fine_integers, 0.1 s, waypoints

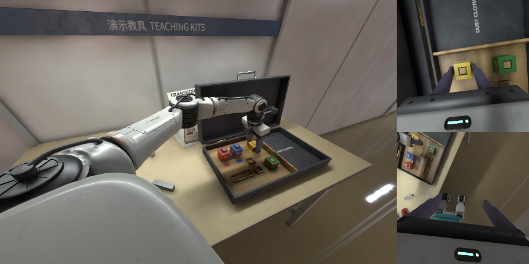R 426 -111 1235, 0 0 -100, 0 -100 0, 128. L 681 263 830, 23 -8 -97, -35 -94 -1, 56. Base. Head 49 36. Camera 128 66 1291, 54 61 -58, 75 -66 0
42597,-11081,123458,-31401,-5,-17,12800,68142,26349,82976,30298,-5454,3834,5570,0,0,0,8517,6197

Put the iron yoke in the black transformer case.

42601,-11080,123442,-31400,-4,-17,12800,68027,26437,84526,30416,-5487,3831,9569,-37,-1,-1,8447,6169
